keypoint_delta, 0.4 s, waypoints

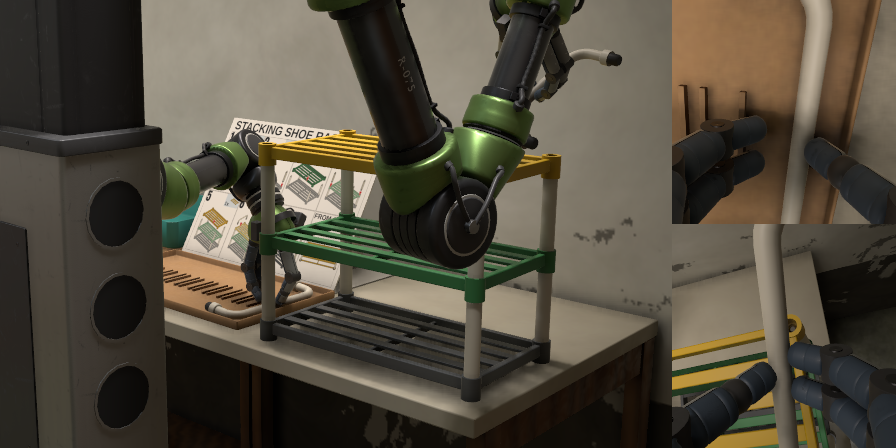R 271 131 1412, 28 82 50, 70 18 -69, 6, tips 0 -13 144, 12 10 145, -12 11 145. L -104 512 1705, -1 100 4, 75 3 -66, 23, tips 0 21 145, 12 -19 146, -12 -19 147. Base. Camera 541, 0 22 97, 100 -1 0

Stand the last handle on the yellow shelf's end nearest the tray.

R500500500504501496495499505t500527485i500474485m500474485 L499503500497499503504500497i500500500m500501499 B500500500
